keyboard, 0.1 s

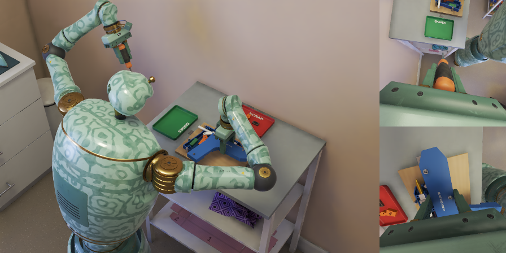R 139 1430 1341, 0 100 0, -60 0 -80, 49. L -267 1258 1672, 32 90 -28, -67 0 -74, 31. Base. Camera 1514, 0 70 71, 100 0 0

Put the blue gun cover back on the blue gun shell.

R> a4 r3 w19 x10 L> x31
